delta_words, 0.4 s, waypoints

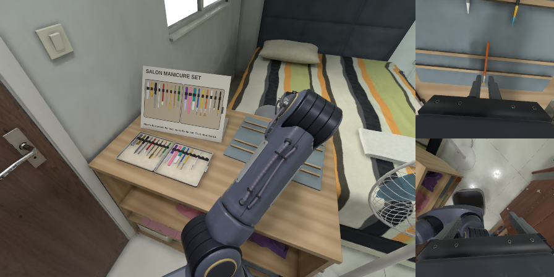R 349 338 -218, 0 100 0, 39 0 -92, 110. L 276 602 535, -7 99 -13, 89 0 -45, 15. Base. Head 67 44. Camera 660, 0 70 72, 100 0 0

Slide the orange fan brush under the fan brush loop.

R right 0 L down 27 tipaway 0 B500500500
